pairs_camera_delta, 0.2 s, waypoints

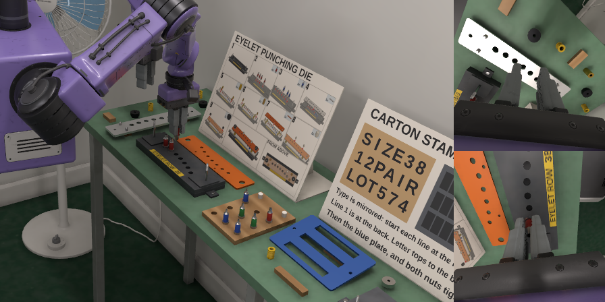R -127 -57 1733, -8 87 49, -81 23 -54, 11. L -229 -195 1912, -8 87 49, 48 -40 78, 26. Base. Camera 902, 8 -87 -49

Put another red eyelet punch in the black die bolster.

R: position x=-1 y=+12 z=+7 grip=-4 | L: position x=+0 y=+0 z=+0 rotation rx=+0.0 ry=+0.0 rz=+0.0 | base forward=+0 left=+0 turn_left=+0.0
